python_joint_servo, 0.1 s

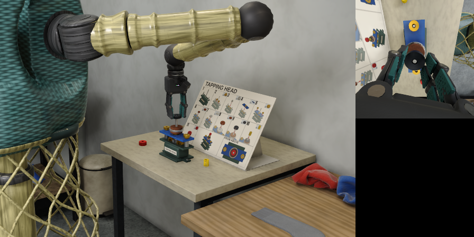R joints 102 50 62 131 -99 -71 19, 542 -163 186, 2 -1 -100, -88 47 -2, 39. Torso joints 828. Base. Camera -811 -1478 708, 69 67 -28, 70 -72 1
arm.servo_j([1.772, 0.871, 1.079, 2.285, -1.721, -1.240, 0.333])
arm.gripper.move(0.039)
torso.move(0.828)
base.move(0.000, 0.000, 0.000)

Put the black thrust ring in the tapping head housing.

arm.servo_j([1.769, 0.859, 1.064, 2.298, -1.773, -1.243, 0.373])
arm.gripper.move(0.029)
